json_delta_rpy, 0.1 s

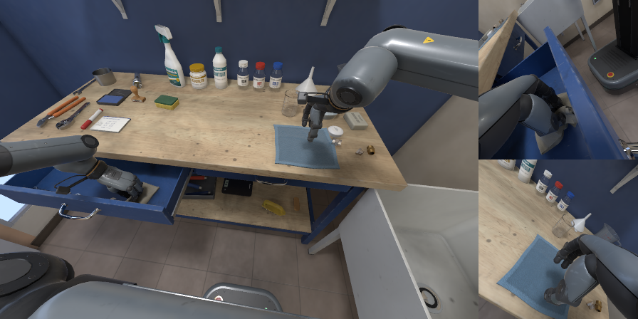R 559 -139 293, 0 -1 -100, 100 1 0, 50, tips 17 13 124, 26 79 125, 6 80 125, -16 80 121. L 395 463 36, -1 8 -100, -14 99 8, 1, tips 18 -41 122, 25 -59 124, 6 -58 123, -13 -55 121. Camera 127 11 627, 65 9 -76, 14 -99 0

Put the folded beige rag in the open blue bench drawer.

{"left": {"grip": 0.00}}
